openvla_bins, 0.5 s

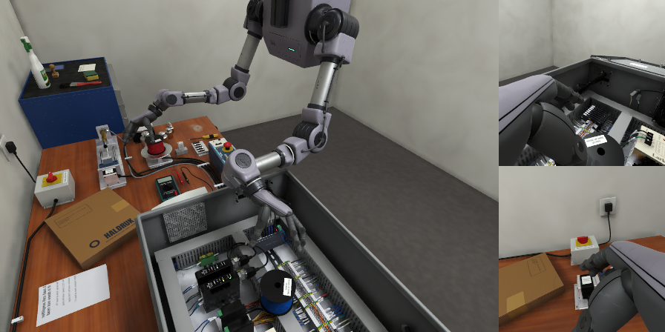R -474 -110 1219, 1 99 -10, -100 0 -8, 96, tips 15 -12 123, 26 104 125, 5 106 126, -16 106 122, -40 102 103. L 64 194 698, -4 99 -10, -98 -2 21, 96, tips 15 12 123, 26 -106 124, 5 -106 125, -16 -106 121, -40 -102 103. Base. Camera 803, 0 -81 -59

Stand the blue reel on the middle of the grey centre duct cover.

128 128 128 128 128 128 255 128 128 128 128 128 128 128 128 128 128 128 128 128 128 128 130 78 124 128 128 128 255 128 128 128 128 128 128 128 128 128 128 128 128 128 128 128 128 128 128
